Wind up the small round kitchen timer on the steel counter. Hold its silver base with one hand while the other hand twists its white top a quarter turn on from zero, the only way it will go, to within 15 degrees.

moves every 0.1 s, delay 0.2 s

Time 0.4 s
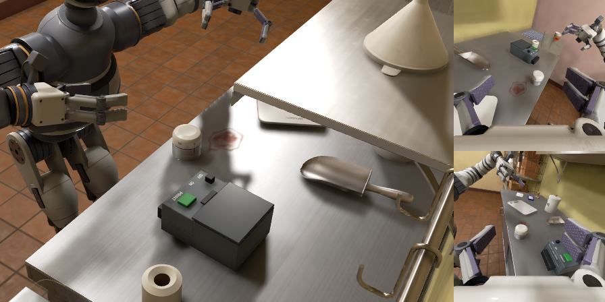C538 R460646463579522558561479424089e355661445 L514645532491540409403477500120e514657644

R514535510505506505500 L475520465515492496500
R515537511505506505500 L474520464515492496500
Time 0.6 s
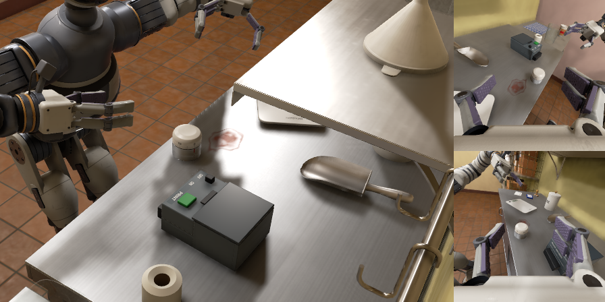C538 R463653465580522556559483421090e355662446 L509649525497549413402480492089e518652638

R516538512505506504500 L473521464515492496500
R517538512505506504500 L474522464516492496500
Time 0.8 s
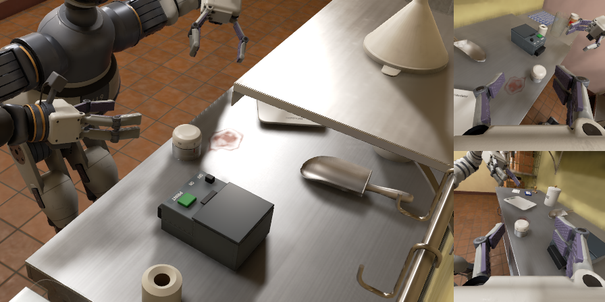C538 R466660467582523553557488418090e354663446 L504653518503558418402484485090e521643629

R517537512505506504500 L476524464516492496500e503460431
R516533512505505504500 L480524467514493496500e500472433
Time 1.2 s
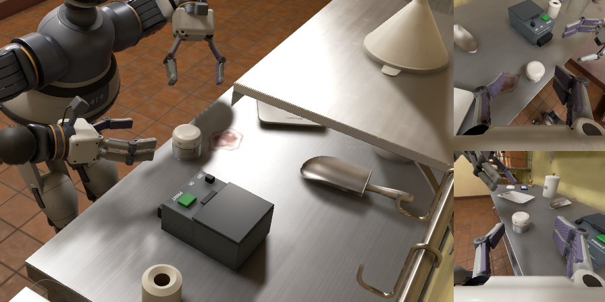C538 R473673471584523549551496414090e357664444 L495661506514572432404494473090e522627603

R509515506502503502500 L493514487507496498500
R505509503 L497509493
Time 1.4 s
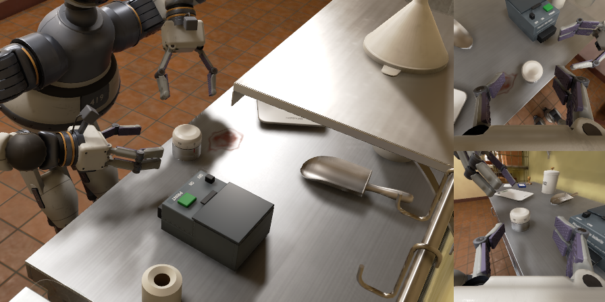C538 R476678473585523547549498413090e359663443 L493665501518576438405498470090e520623593

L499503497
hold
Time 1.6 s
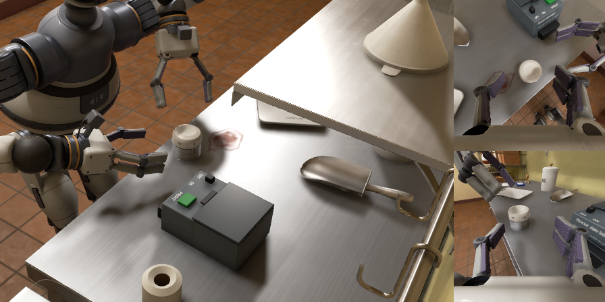C538 R477680474585523546548500412090e360663443 L492668500520578441405500468090e519622589

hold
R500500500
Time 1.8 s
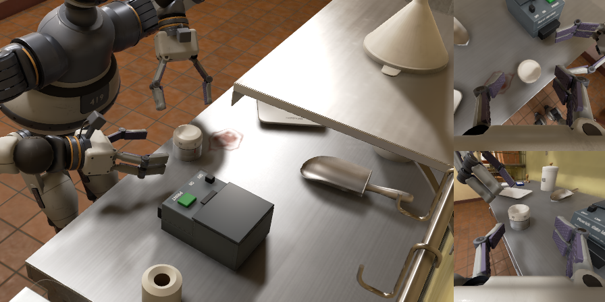C538 R477680474585523546548500412090e360663443 L492668499520578440405500468090e519622589

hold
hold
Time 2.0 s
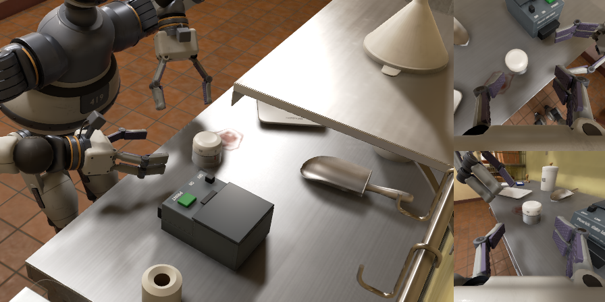C538 R477680473585523546548500412090e360663443 L492668499520578440405500468090e519622589

L508500496501498500500
L517500491501495500500
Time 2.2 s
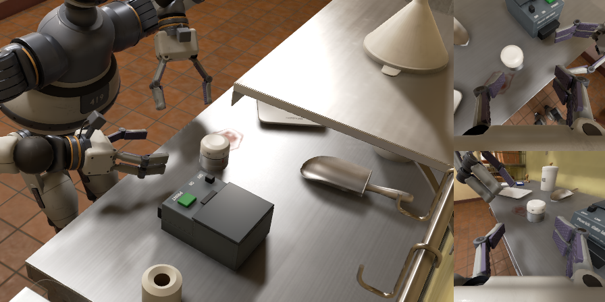C538 R477680474585523546548500412090e360663443 L492668500520578440405500468090e519622589

L526501486500492500500
L530501485500490499500
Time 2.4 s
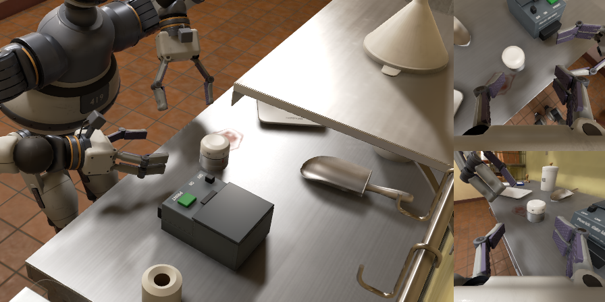C538 R477680474585523546548500412090e360663443 L496668497522578442407500464090e519622588

L526501487500491499500
L518500491500494500500
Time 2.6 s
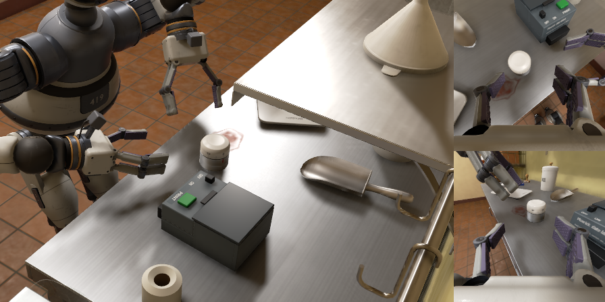C538 R477680474585523546548500412090e360663443 L502668494527578444410500457090e519623586

L510500496499496500500
hold
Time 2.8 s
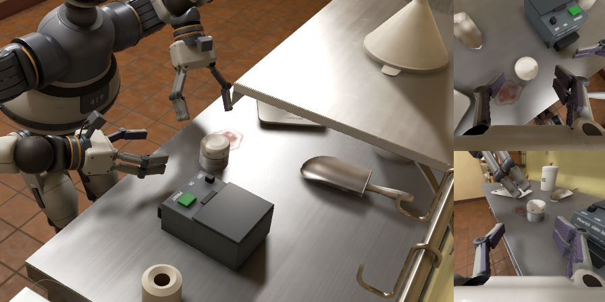C538 R477680473585523546548500412090e360663443 L505668492528578445411500455090e519623584

hold
hold
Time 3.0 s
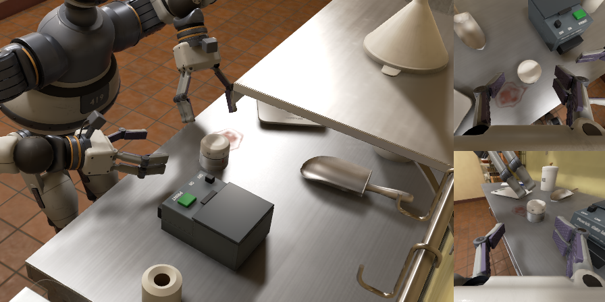C538 R477680474585523546548500412090e360663443 L506668492529578445412500453090e519623584

L501503498
L503508496
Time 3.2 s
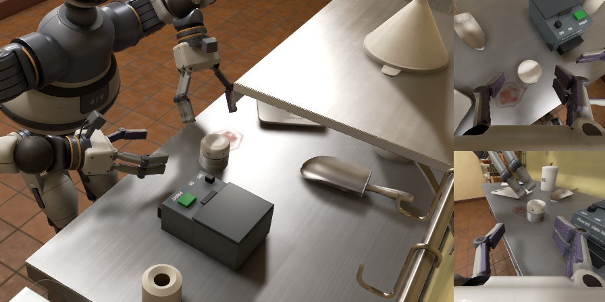C538 R477680474585523546548500412090e360663443 L506668492529578445412500453090e519623584

L505514493
L507518490
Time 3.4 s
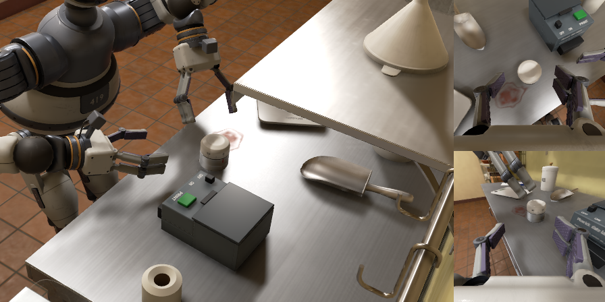C538 R477680474585523546548500412090e360663443 L506669491529578445412500453090e519623584

L507520490
L506518491
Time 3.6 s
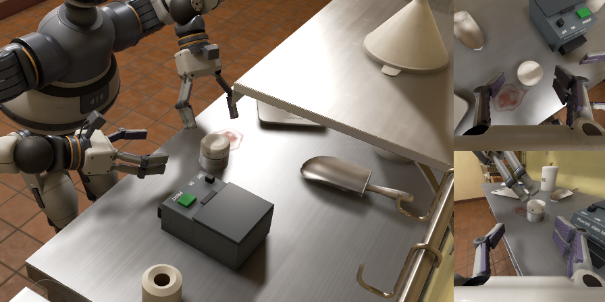C538 R477680474585523546548500412090e360663443 L508674489529578445412500453090e520625582

L504515493
L503512494
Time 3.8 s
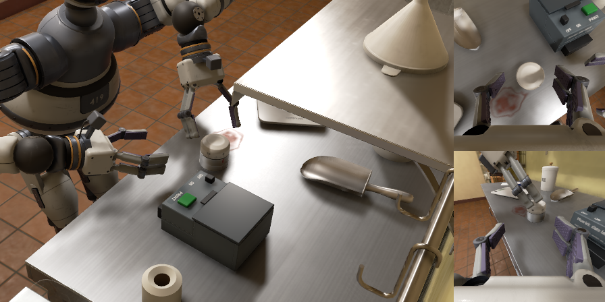C538 R477680474585523546548500412090e360663443 L509677487529578445412500453090e521627580

L502508496
L502505497
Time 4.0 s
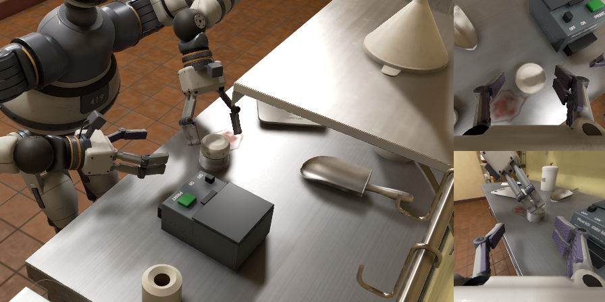C538 R477680474585523546548500412090e360663443 L509680486529578445412500453090e521628579

hold
hold
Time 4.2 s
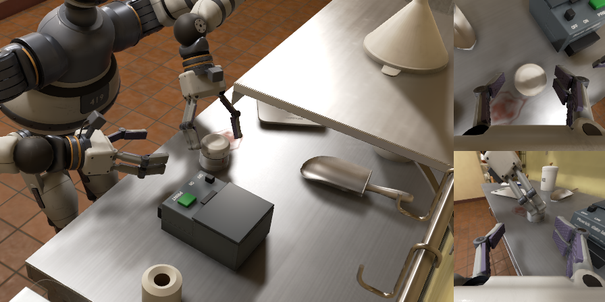C538 R477680474585523546548500412090e360663443 L510681485529578445412500453090e521628578

L500500500
L500500500500500499460
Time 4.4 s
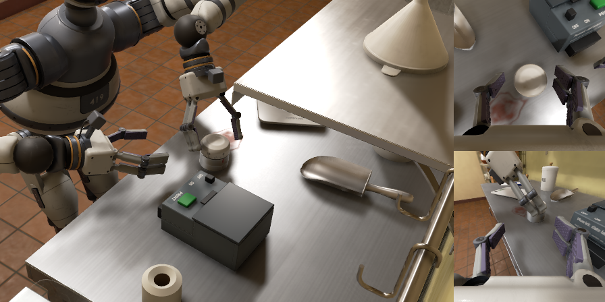C538 R477680474585523546548500412090e360663443 L510681485529578445412500453090e521628578

L500500500500500499460
L500500500500500500460
hold
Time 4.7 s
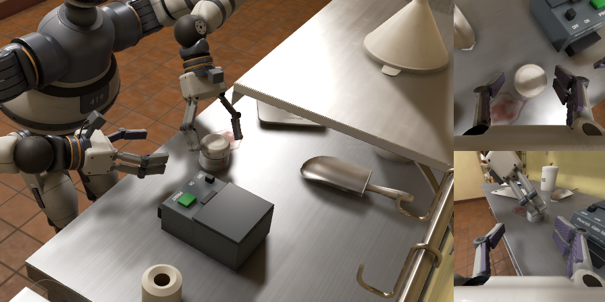C538 R477680474585523546548500412090e360663443 L510681485530578445412501453090e521628578

hold
L500500500500500500460
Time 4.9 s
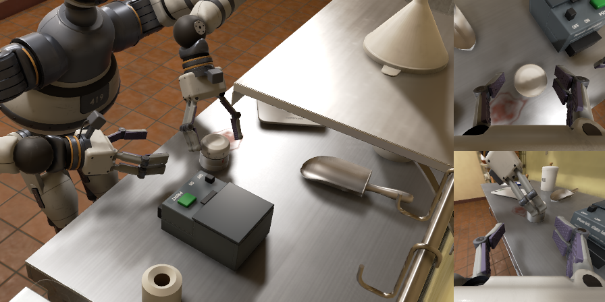C538 R477680474585523546548500412090e360663443 L510681485530578445412500453080e521628578

L500500500500500500460
L500500500500500500490
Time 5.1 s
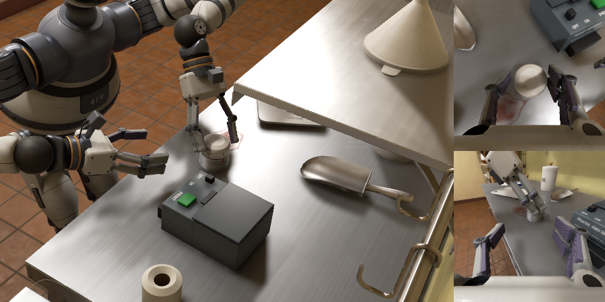C538 R477680474585523546548500412090e360663443 L510681485530578445412500453061e521628578

L500498500500500500490
L499495500500500500490
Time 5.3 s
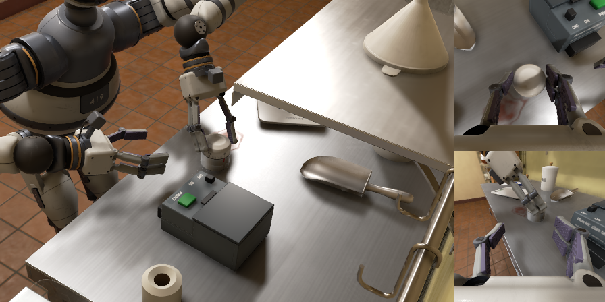C538 R477680474585523546548500412090e360663443 L510681485530578445412500453060e521628578

L496489502
L491484504500499500500
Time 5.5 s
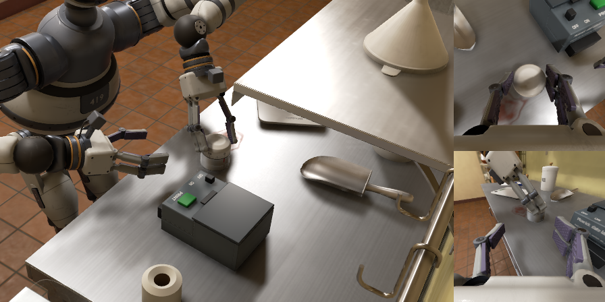C538 R477680474585523546548500412090e360663443 L510680485530578445412500453060e521628578

R503500502 L488483505
R508502505 L486487504500498500500
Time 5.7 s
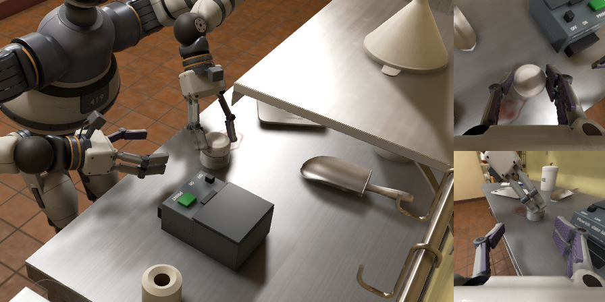C538 R477680473585523546548500412090e360663443 L509678486530578445412500453060e520626579

R517504509 L489491504
R525506513501500500500 L492495503
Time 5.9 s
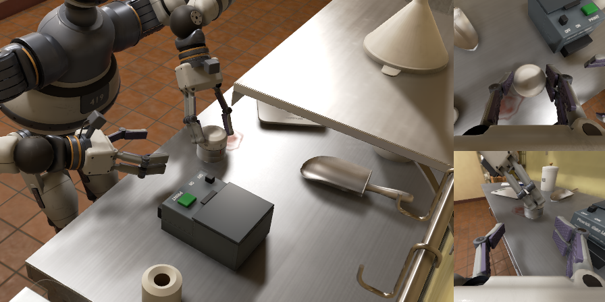C538 R478680474585523546548500412090e362663442 L506674487531578445412500452060e519624579

R532508518 L495497502
R537510521
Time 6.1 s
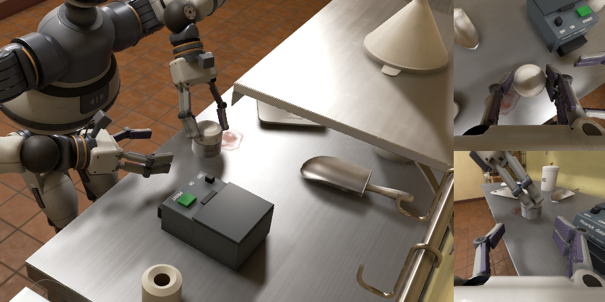C538 R482681476585523547548500412090e368661440 L504673488531578445413500451060e518623579

R536509521 L499499500
R531508519500500500500
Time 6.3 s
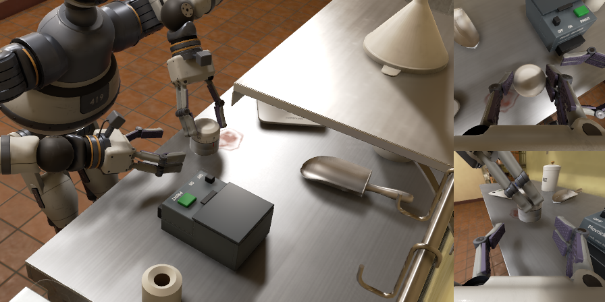C538 R491683481585523547548500412090e377659437 L503673488531578445413500451060e518623579

R523506514
R516505509
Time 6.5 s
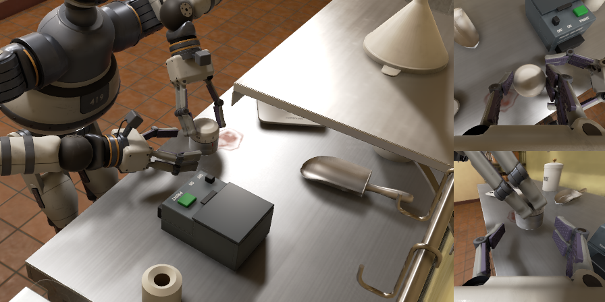C538 R497685484585523547549501413090e386658436 L503673488531578445413500451060e518623579

R509502505
R504501502
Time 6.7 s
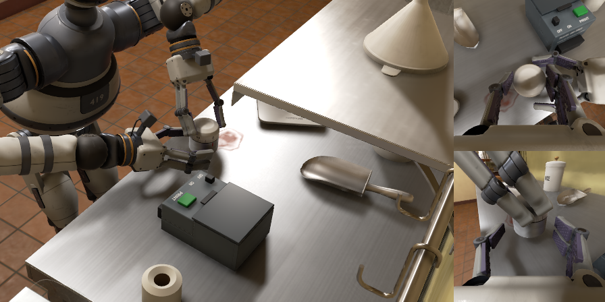C538 R500686486585523547549501413090e390658435 L503673488531578445413500451060e518623579

hold
hold
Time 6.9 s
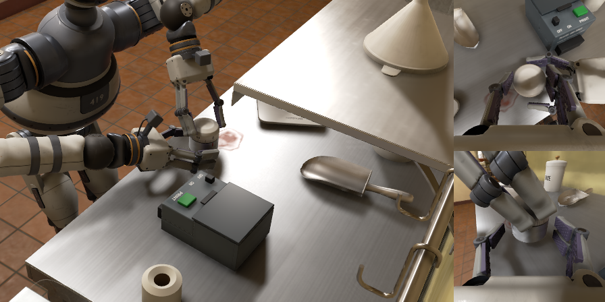C538 R502686487585523547548500412090e392658435 L503673488531578445413500451060e518623579

hold
R500500501500500500460
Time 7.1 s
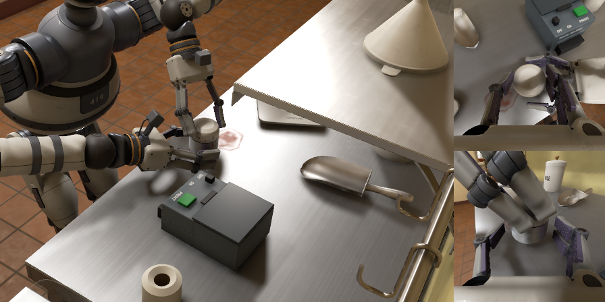C538 R502686487585523547548500412090e392658435 L503673488531578445413500451060e518623579

R500500500500500500460
R500500500500500500460
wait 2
R500500500500500500460
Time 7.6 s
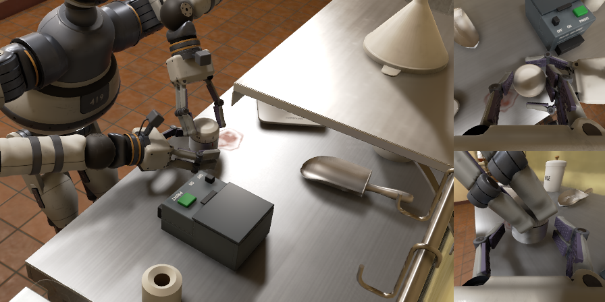C538 R502686487585523547548500412079e392658435 L503673488531578445413500451060e518623579

R500500500500500500460
R500500500500500500490
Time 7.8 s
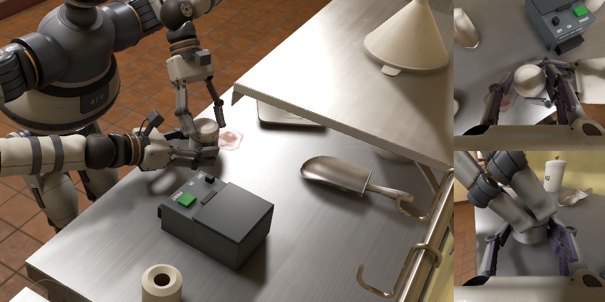C538 R502686487585523547548500412060e392658435 L503673488531578445413500451060e518623579

R500500500500500500490 L500499501500501500500
R500500500500500500490 L500499501499504500500
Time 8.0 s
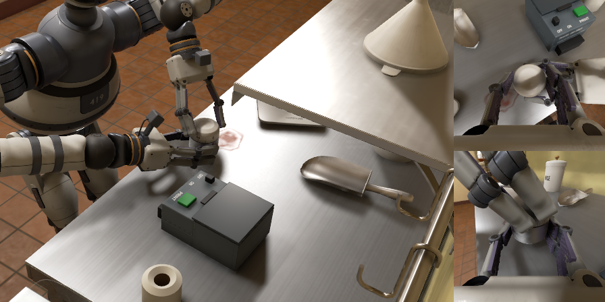C538 R502686487585523547548500412060e392658435 L503673488531578445413500451060e518623579

L500499501500509500500
L500499500500514500500
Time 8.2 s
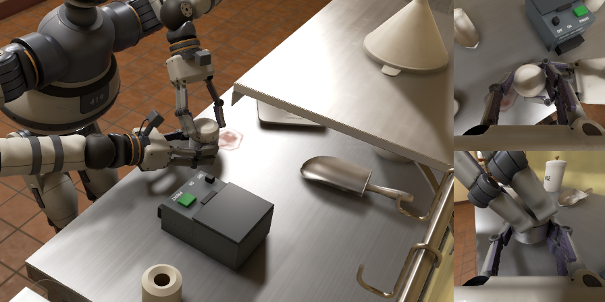C538 R502686487585523547548500412060e392657435 L503673488531578445412500452060e518623579

L500499500500517500500
L500499501500520500500
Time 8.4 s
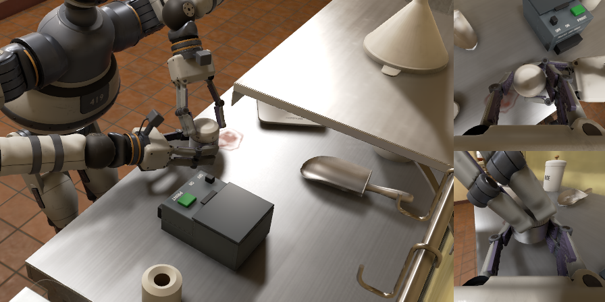C538 R502686487585523547548500412060e392657435 L503673488525578442408500461060e520625581

L500499501500521500500
L500499501500521500500
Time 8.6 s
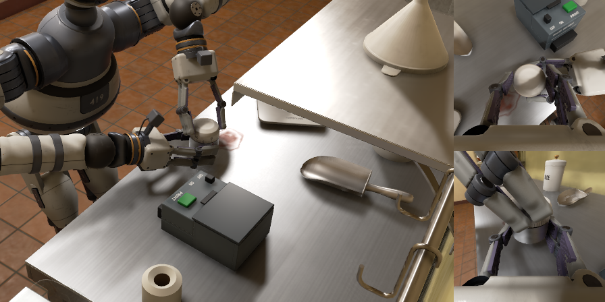C538 R502686487585524546548500412060e392657436 L503673488520578440405501470060e522628584

L500499500500520501500
L500499501499520501500
